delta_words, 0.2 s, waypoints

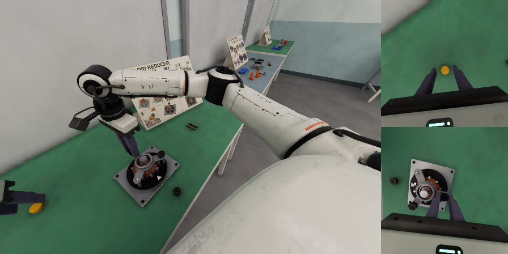R -215 378 288, -1 100 0, -86 0 52, 25. L -484 418 125, -16 94 31, 89 0 45, 53. Base. Camera 462, 0 67 74, 100 0 0

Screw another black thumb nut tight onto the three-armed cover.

R near 1 tipnear 1 cw 30 tipright 1 close 12 L right 0 B500500500
